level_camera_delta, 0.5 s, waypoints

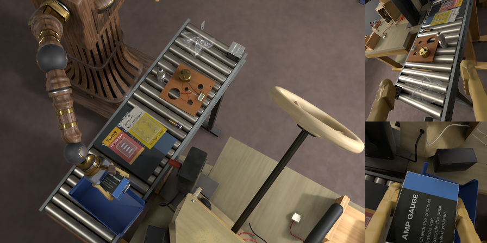R -170 1482 276, 54 77 -34, -55 1 -84, 75. L 7 1459 1021, 11 49 -86, -95 31 6, 100. Camera 2469, 4 95 32, 100 -4 0

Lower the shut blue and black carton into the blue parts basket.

R470499462499509500496 L500500500
